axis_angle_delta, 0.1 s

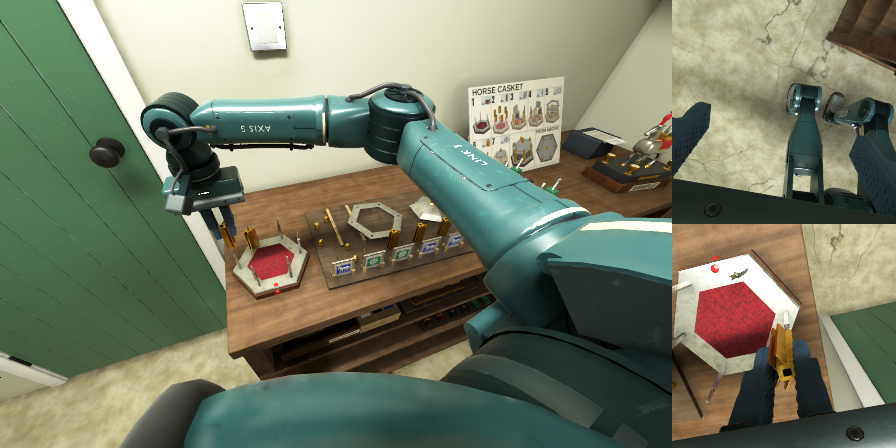R 500 -18 145, 1 -1 -100, 18 98 -1, 16. L 304 263 233, 1 0 -100, 0 -100 0, 110. Base. Head -29 43. Camera 101 -41 481, 63 -36 -69, -49 -87 0

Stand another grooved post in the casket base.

right position: 0.1 -0.1 -0.4; rotation: 0.62 -0.36 -0.69 0.7; gripper: 0.0
left position: 0.0 0.0 0.0
base: 0.0 0.0 0.0
